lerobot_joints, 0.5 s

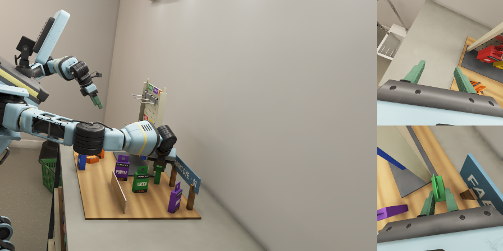R joints 115 51 -83 66 -65 70 -56, 659 -333 918, 24 52 -82, 91 -42 0, 24. L joints 148 51 -96 123 -100 85 75, 516 214 1069, 57 3 -82, 5 -100 0, 72. Torso joints 369. Base. Camera -9 -1672 1420, 49 85 -19, 87 -46 17
{"right_j1.pos": 115.0, "right_j2.pos": 50.8, "right_j3.pos": -83.4, "right_j4.pos": 65.6, "right_j5.pos": -65.5, "right_j6.pos": 69.7, "right_j7.pos": -55.6, "right_grip.pos": 22, "left_j1.pos": 148.5, "left_j2.pos": 50.8, "left_j3.pos": -96.2, "left_j4.pos": 123.2, "left_j5.pos": -99.8, "left_j6.pos": 84.5, "left_j7.pos": 75.4, "left_grip.pos": 65, "t1.pos": 368.8, "forward.pos": 0.0, "left.pos": 0.0, "turn_left.pos": 0.0}

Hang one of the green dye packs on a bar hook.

{"right_j1.pos": 120.7, "right_j2.pos": 53.6, "right_j3.pos": -81.6, "right_j4.pos": 71.8, "right_j5.pos": -65.4, "right_j6.pos": 75.9, "right_j7.pos": -51.0, "right_grip.pos": 19, "left_j1.pos": 148.5, "left_j2.pos": 50.8, "left_j3.pos": -96.2, "left_j4.pos": 123.3, "left_j5.pos": -99.8, "left_j6.pos": 84.5, "left_j7.pos": 75.5, "left_grip.pos": 65, "t1.pos": 368.8, "forward.pos": -0.1, "left.pos": 0.0, "turn_left.pos": 0.0}
